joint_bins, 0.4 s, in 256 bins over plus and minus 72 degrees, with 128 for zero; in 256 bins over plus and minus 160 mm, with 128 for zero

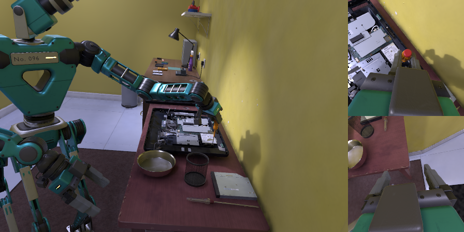R joints 83 30 -110 86 -111 20 -154, 581 -28 86, 48 57 -67, 72 -69 -6, 94. L joints 52 37 -25 62 -3 -100 79, 548 559 161, 2 71 -70, 100 -1 1, 24. Torso joints 132. Camera 1057 -265 549, -63 68 -38, 71 70 8

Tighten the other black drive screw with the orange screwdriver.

128 128 128 128 128 128 128 255 100 152 137 167 158 154 97 0 128
